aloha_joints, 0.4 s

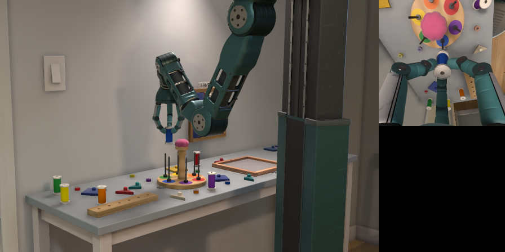R joints 64 22 116 -28 -105 -151, 216 -391 206, -1 -1 -100, 31 95 -1, 19, tips 0 -17 151, 16 9 151, -15 9 152. Torso joints 696. Base. Camera 650 1326 481, -28 -95 -15, -96 28 1
[1.112, 0.376, 2.031, -0.491, -1.829, -2.640, 0.13, 0.000, -0.017, 0.151, 0.016, 0.009, 0.151, -0.015, 0.009, 0.152, 0.696, 0.000, 0.000, 0.000]

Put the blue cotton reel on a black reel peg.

[1.105, 0.310, 1.965, -0.495, -1.712, -2.580, 0.03, 0.000, -0.011, 0.149, 0.006, 0.004, 0.146, -0.004, 0.004, 0.147, 0.696, 0.000, 0.000, 0.000]
